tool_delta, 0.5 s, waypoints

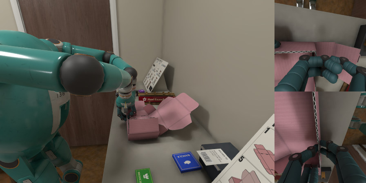R -65 374 661, -3 95 30, -99 1 -13, 0, tips 0 -9 144, 12 5 146, -12 4 146. L -47 389 762, -3 98 17, -12 -17 98, 0, tips 0 31 129, 12 23 91, -12 21 94. Base. Camera 425, -1 33 94, 100 2 0

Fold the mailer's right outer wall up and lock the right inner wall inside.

R503499510500501500500t500527483i500478488m500479488 L498503498499500500500t500500500i500497506m500500500 B500500500
